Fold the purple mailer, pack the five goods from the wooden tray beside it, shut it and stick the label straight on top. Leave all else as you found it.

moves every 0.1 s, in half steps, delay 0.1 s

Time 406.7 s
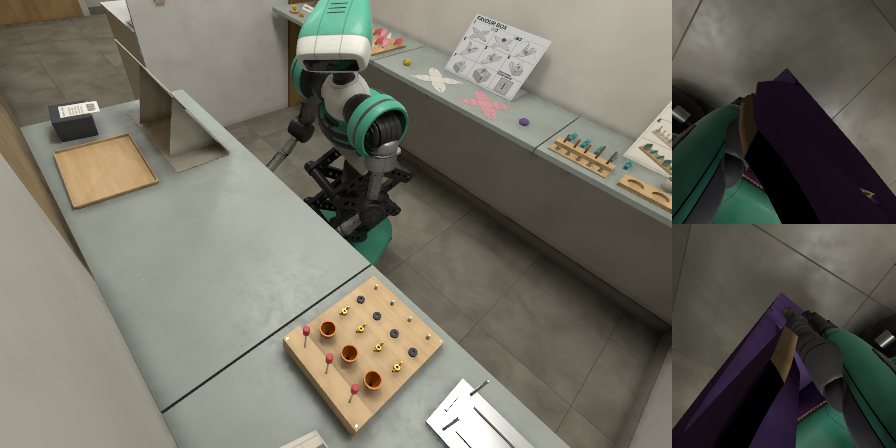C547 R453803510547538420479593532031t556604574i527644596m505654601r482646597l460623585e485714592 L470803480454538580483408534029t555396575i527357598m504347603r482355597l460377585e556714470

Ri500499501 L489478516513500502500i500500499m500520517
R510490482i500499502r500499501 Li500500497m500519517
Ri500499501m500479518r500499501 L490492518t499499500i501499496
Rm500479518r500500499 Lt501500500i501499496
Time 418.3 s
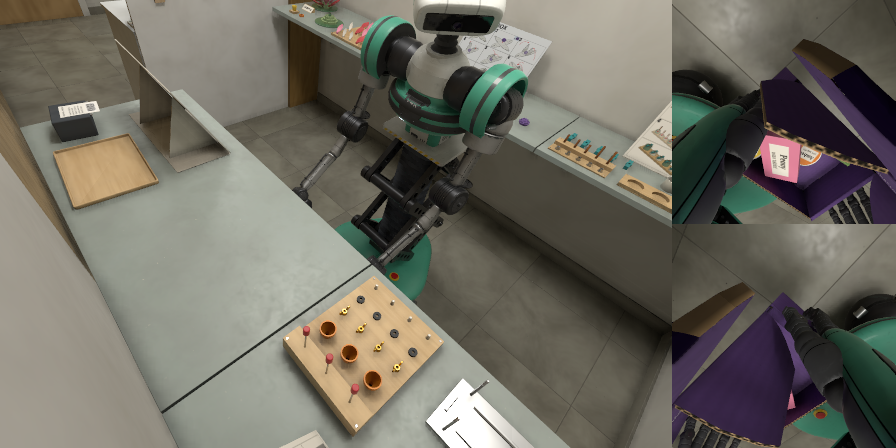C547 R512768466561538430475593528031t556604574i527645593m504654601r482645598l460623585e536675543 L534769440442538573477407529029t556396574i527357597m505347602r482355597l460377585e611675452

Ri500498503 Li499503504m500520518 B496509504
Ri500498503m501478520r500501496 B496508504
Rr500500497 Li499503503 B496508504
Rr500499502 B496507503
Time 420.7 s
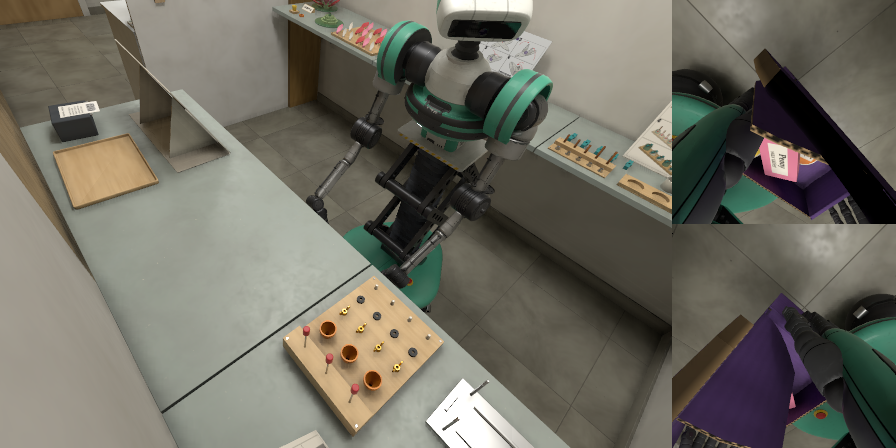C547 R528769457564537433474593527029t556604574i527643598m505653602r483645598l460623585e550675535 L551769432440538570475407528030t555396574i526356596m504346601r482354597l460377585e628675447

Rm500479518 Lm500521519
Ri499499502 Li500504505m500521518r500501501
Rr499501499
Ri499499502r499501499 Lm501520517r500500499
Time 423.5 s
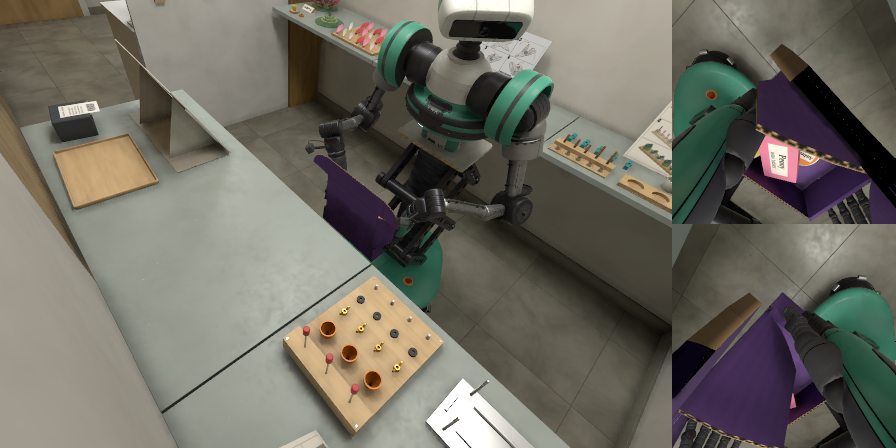C547 R534690463562538432472592526031t556604574i527644596m504654602r482645597l460623585e550673563 L557690438438538569477407530030t555396574i527356596m504346602r482355597l460377585e658673442

R512410488e455488494 L491410512e482492469
R513410490489498493500m501478518e440480501 L489410513e489480446
R512408488e433472497 L489410513e491472433
R511410487i500499501e431468494 L488410512508502509500e488466433
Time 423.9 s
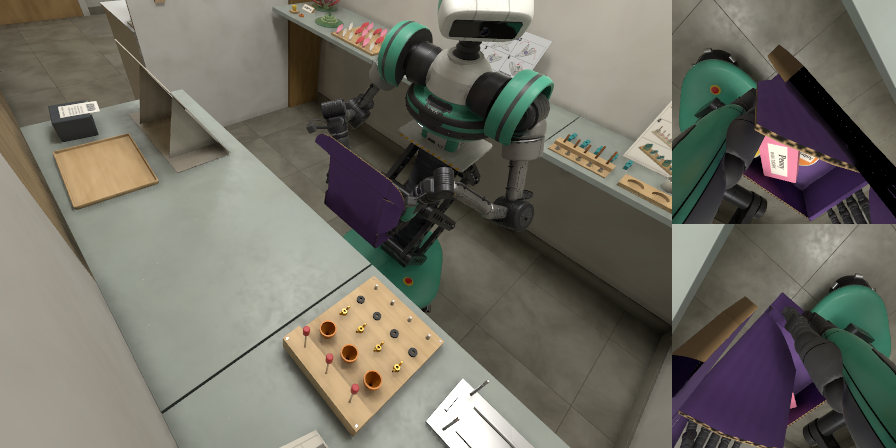C547 R534672463562538431471592525031t556604574i527644596m504654601r482645597l460623585e539671561 L557672438438538569478408531030t555396574i527356596m504346601r482355597l460377585e655670434

R507412484r500499502e429462490 L486410508m500521518e484462433
R495420475e430458483 L476418498i500503504r500501501e475456434
R483430463e433454477 L462430487e466456439
R470448453i500498502m501477519r500496504e446460471 L450450474m500522518r501501501e459466457
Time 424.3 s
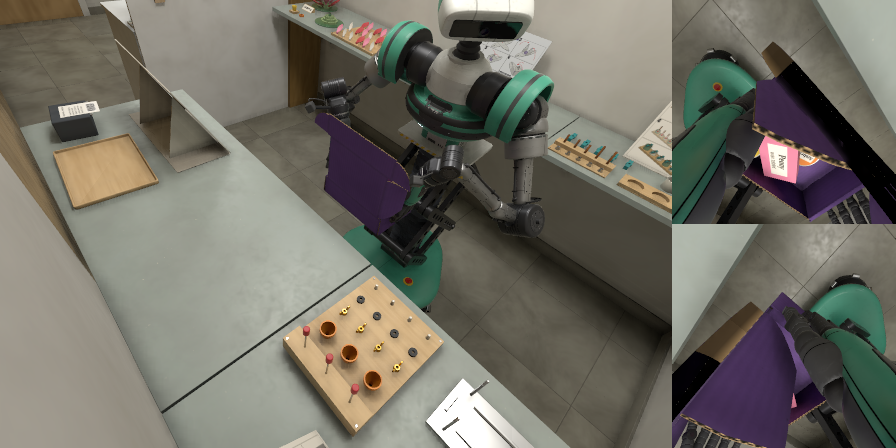C547 R532656461562538431471592525030t556604574i527644596m505654601r482646597l460623585e522661558 L555656436438538568478408531030t555396574i527356596m504346602r482355597l460377585e651661418

R463468445r500495505e467476464 L441470467i500504504r501501502e458472469
R458484441r500497503 L438484465e461474474
R459492438m500477519r500499500 L437492463e459480482
R459496438489500493500i500499502 L435496461r500500501
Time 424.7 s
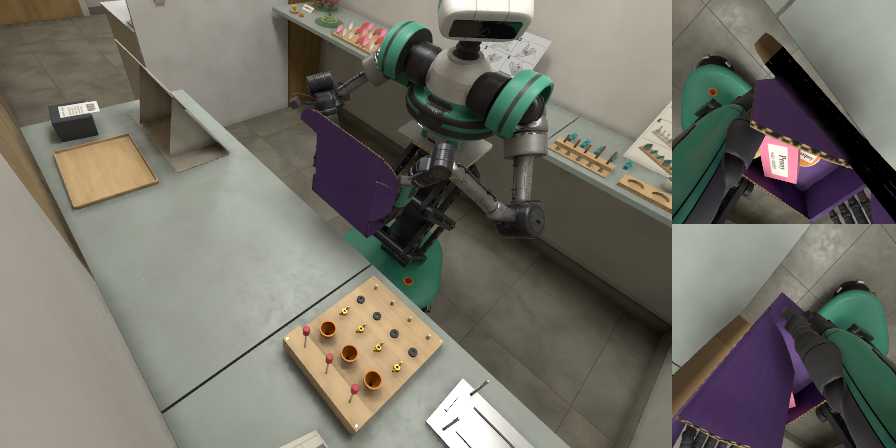C547 R520650450562538432471592525030t556604574i527643597m504653602r482645598l460623585e511653548 L543651424438538569478407531029t555396574i527356597m504347602r483355598l460377585e640651407

R456498438 L435496461r500500499
R456498438 L435496464r500501501
R457498439i500499500r500500501 L435496464m501521518
R459498438m501477520 L435496464507500508500r500499499
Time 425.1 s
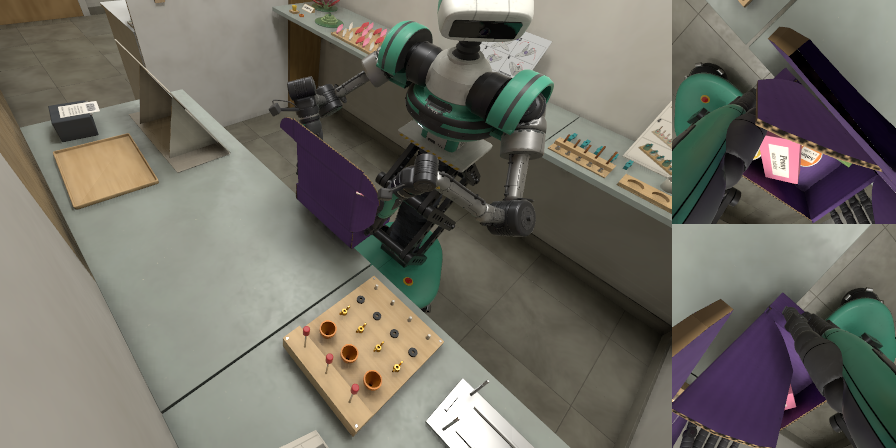C547 R508651439563538432471592525030t556604574i527644597m504653602r482645597l460623585e508649538 L532651414438537569478407531029t556396574i527357597m504347602r483356599l460377585e630648405

R462500439i500499501r500499502 L436498466
R469502447i499498502m501477520 L444500472
R479502457i499498503 L455500482r500500499
R494500471i500498502r500499501 L470498497r500498497
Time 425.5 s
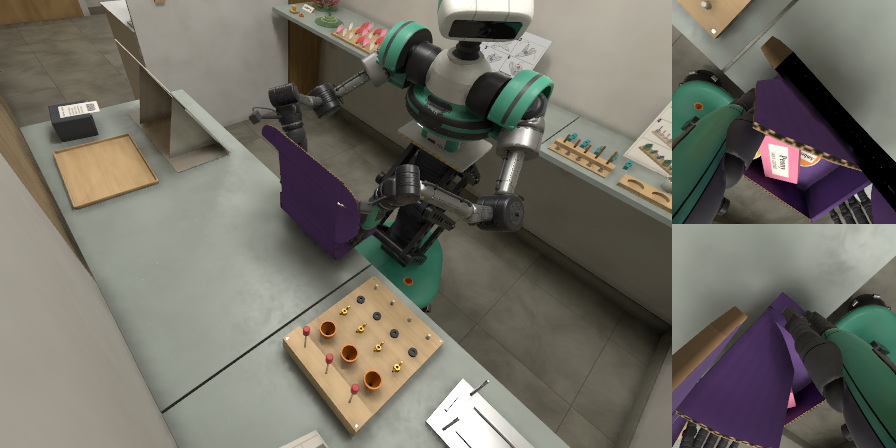C547 R500652431563538432471592525030t556604574i527643597m504654602r482645597l460623585e507646530 L523652405438538569478407531029t556396574i527357597m504347602r483355598l460377585e622644405

R506496483 Lr500499499
hold
Rr500499501 Lm501520518
Ri500498502 Lr499498497
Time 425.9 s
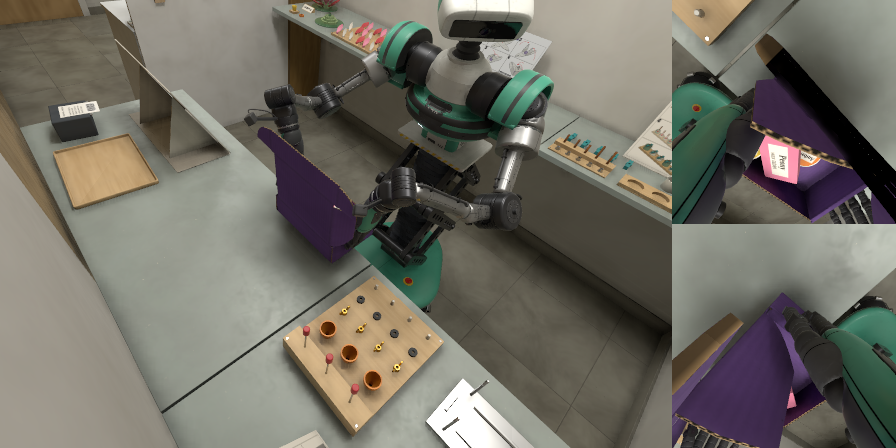C547 R498652430562538431471592525030t556604574i527643597m504654602r482645597l460623585e507644528 L521652404438538569478407531030t555396574i527356597m505347602r483354597l460377585e620643405

Ri500498503r500498501 Lm500521518
Ri500499502m501477519 Lm500520518
hold
Rr500498503 Lr500498498
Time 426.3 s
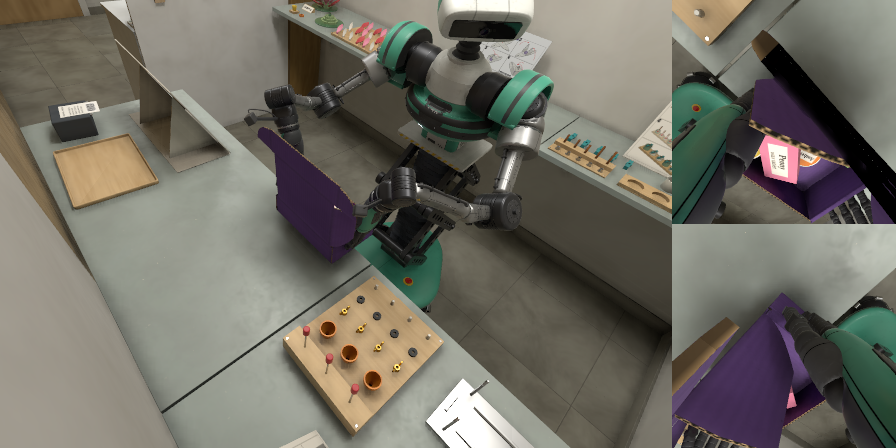C547 R498652430562538431471592525030t556604574i527643597m505653602r482644597l460623585e507644528 L521652404438538568478407531030t556396574i527356596m504346602r482354597l460377585e620643405

Ri499499501r500498502 Lm500520517r501500500 B501500500
Ri499500500r500498503 Lm500521518r500499498 B503500500
Rr500499502 Li500504505r500501500 B504500500
Rr500498502 Lr500501501 B505500500
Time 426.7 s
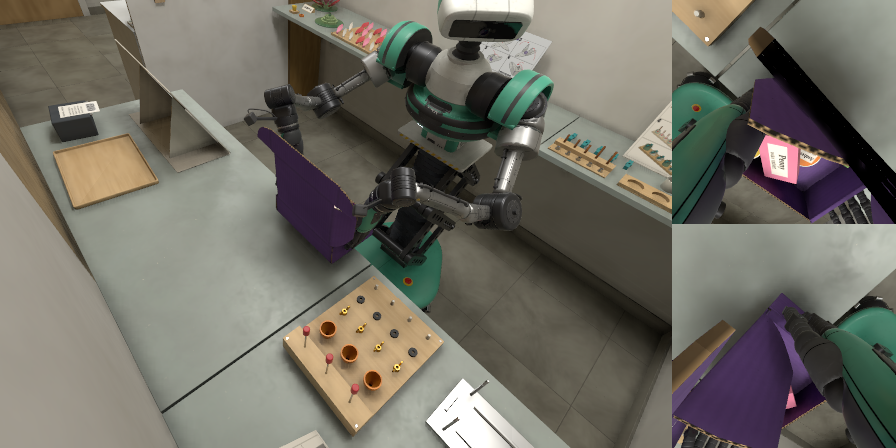C547 R497652429562538431471592525030t556604574i526643597m505653602r482644598l460623585e506644528 L520652403438538568478408531030t555396574i527356596m504346602r482354596l460377585e619643404

Rr500500501 B506500499
Li500504504 B507500499
Li500504505 B508500500
Ri501500500m500478518r500500499 Li500504504 B509500500
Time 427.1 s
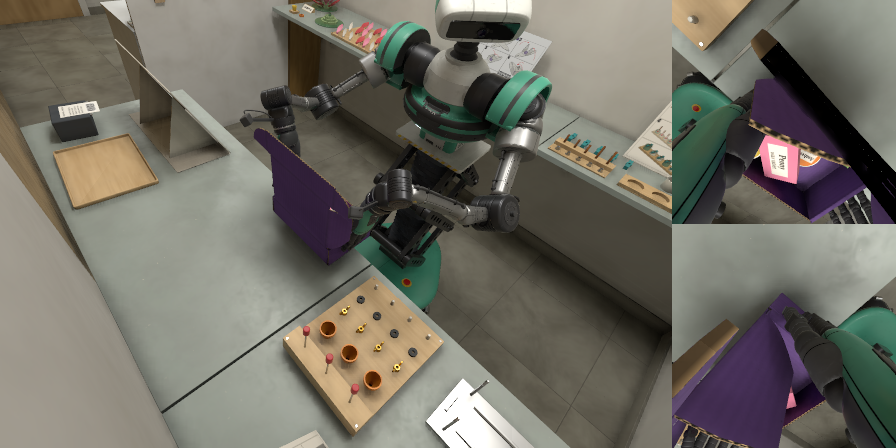C547 R495652428562538431471592525030t556604574i526643597m505653602r482645598l460623585e505644526 L519652402438538569478408531030t555396574i527356596m504346602r482355597l460377585e618643403

Rr500499500 Li500504504m500521518 B509500499
Ri501500499 Li500505505 B510500499
Rr500500499 Li500504505m500521517 B511500500
R514496489 B511500500
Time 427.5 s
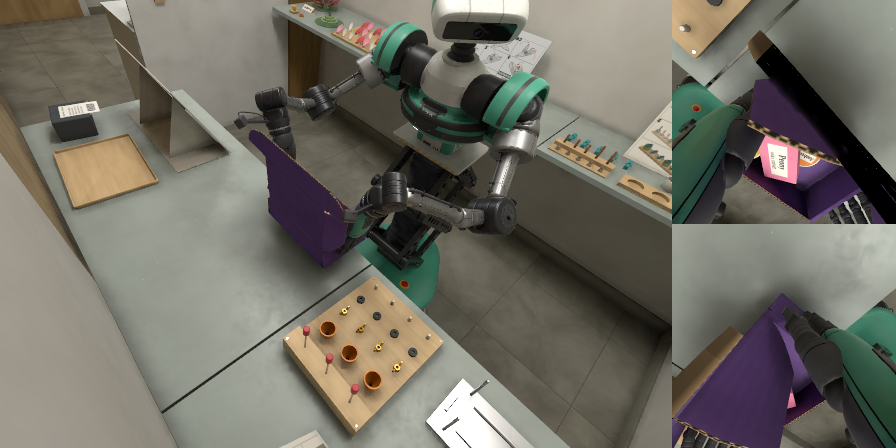C547 R492652425562538431471592525029t556604574i527643597m504653603r482644599l460623585e502644524 L515652399438538569478408531030t555396574i527356596m504346602r482355597l460377585e615643400

Rr501501498 B511500499
Ri499500500m501479517 Li500503503 B511500499
Rr501501498 Li500504504m500521518 B511500499
Rr500501497 Li500503503 B510500499
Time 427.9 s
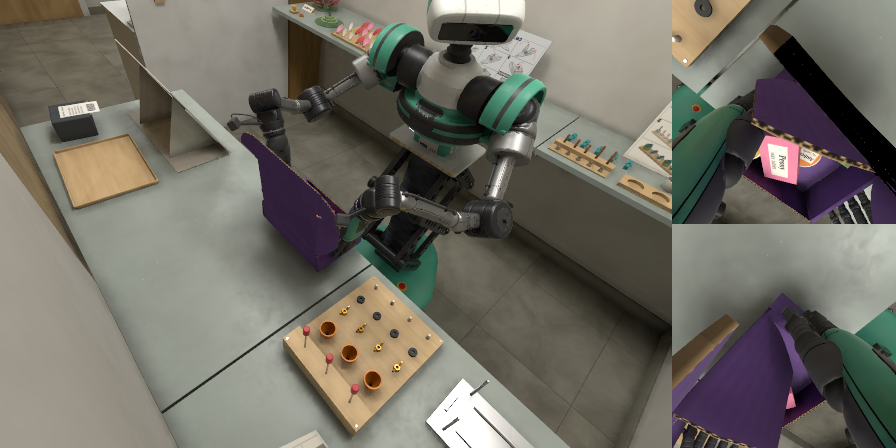C547 R488652422562538431471592525030t556604574i527643596m504653602r483644599l460623585e498644520 L511652396438538569478408531030t556396574i527356597m504347602r482355597l460377585e610643396

Rr500501497 Li500505504 B510500499
Rr500502496 B510500500
Rr500503495 B509500500
Rr500503494 Li500503504 B508500500
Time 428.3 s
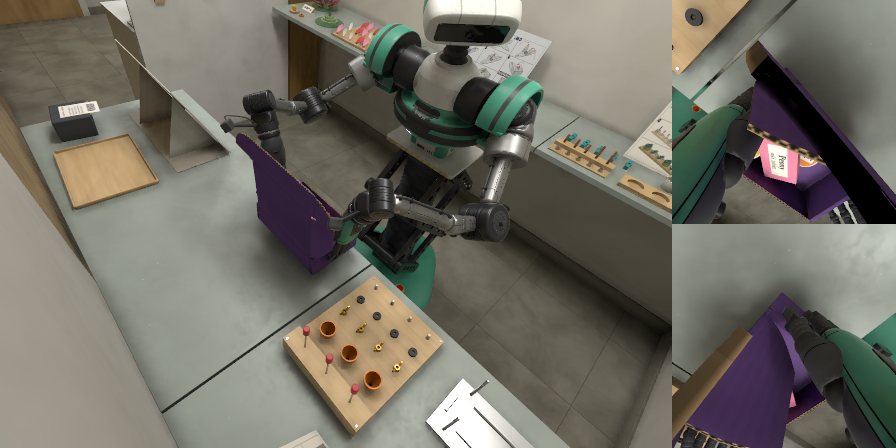C547 R486652419562538431471592525030t556604574i526643596m505653602r483645598l460623585e495644518 L509652393438538569478408531029t555396574i527357596m505347602r482355597l460377585e608643394

Rr500503494 Li500503503 B508500499
Rr500503493 Li500503504 B507500499
Ri501500501r499504492 Li500504505 B505500500
Rr499500499 B504500500
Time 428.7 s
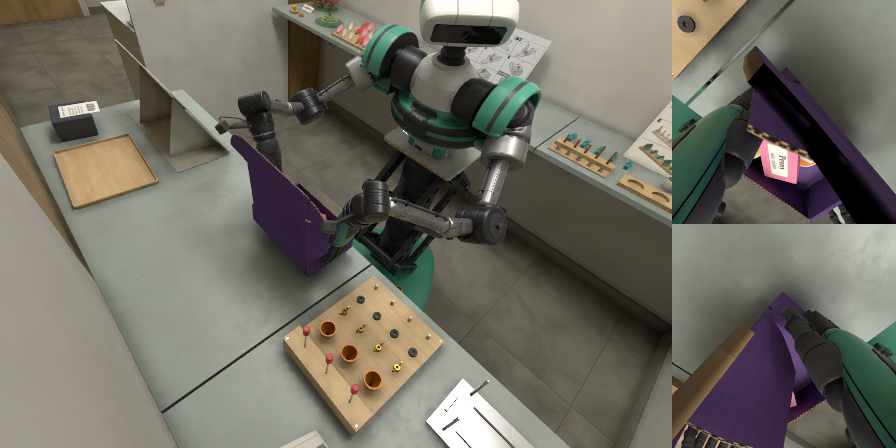C547 R483652417562538431471592525030t556604574i526644596m505654601r483648594l460623585e493645516 L506652392438538569478407531029t555396574i527357596m504347602r482355597l460377585e605643392

Rr500498503 Lm500521518 B503500500
Rm500478519r501495507
Ri500499502r500497505 B501500500
B502500500
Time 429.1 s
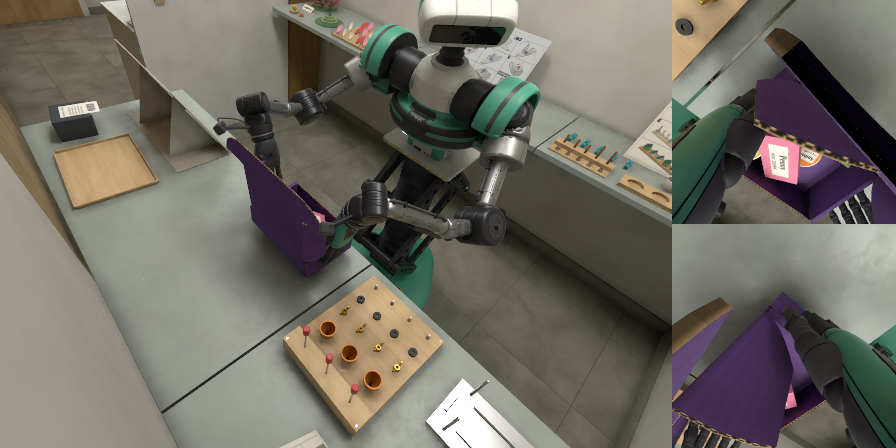C547 R482652417561538431471592525031t556604574i527644596m505654601r482646596l460623585e492645515 L505652391438538569478407531029t556396574i527357597m504347602r482355597l460377585e604643391

Ri500498502m500477520 B503500500
Ri500496504r500499501 B504500500
Ri500499500r501500500 B506500499
B508500499
